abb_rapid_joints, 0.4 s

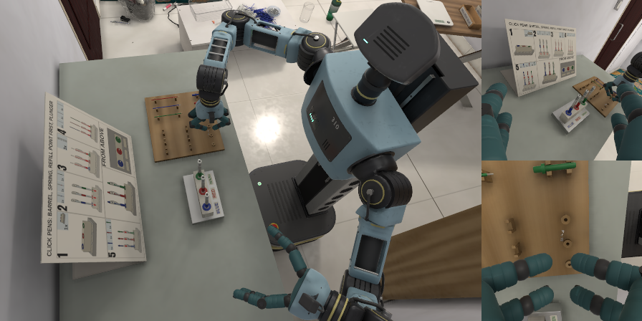R joints 78 47 -71 115 -93 102 72, 421 -152 76, 0 1 -100, -100 9 0, 15, tips 18 -16 109, 19 16 109, -19 16 109, -19 -16 109. L joints 21 45 37 117 -77 93 -91, 434 321 306, 61 -73 -30, -66 -68 32, 112, tips 19 66 131, 19 -66 131, -19 -66 131, -19 66 131. Torso joints 539. Base. Camera 556 362 875, -23 -41 -88, -96 27 12
T_ROB_R: MoveAbsJ [78.0,46.7,-71.1,115.2,-93.1,101.8,72.2], vmax, fine, tool0;
T_ROB_R: g_MoveTo 15.3;
T_ROB_R: Set_thumb [18.5,-15.7,109.1];
T_ROB_R: Set_index [18.6,15.7,109.0];
T_ROB_R: Set_middle [-18.6,15.7,109.2];
T_ROB_R: Set_ring [-18.6,-15.8,109.0];
T_ROB_L: MoveAbsJ [20.7,45.1,36.9,117.2,-77.4,93.1,-91.4], vmax, fine, tool0;
T_ROB_L: g_MoveTo 111.7;
T_ROB_L: Set_thumb [18.6,66.1,131.0];
T_ROB_L: Set_index [18.6,-66.1,131.0];
T_ROB_L: Set_middle [-18.6,-66.1,131.0];
T_ROB_L: Set_ring [-18.6,66.1,131.0];
Set_torso [538.9];
Set_base [0.0,0.0,0.0];

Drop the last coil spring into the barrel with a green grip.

T_ROB_R: MoveAbsJ [74.3,47.5,-73.6,115.5,-97.4,97.9,71.3], vmax, fine, tool0;
T_ROB_R: Set_thumb [18.5,-15.4,109.2];
T_ROB_R: Set_middle [-18.6,15.6,109.3];
T_ROB_R: Set_ring [-18.6,-15.4,109.2];
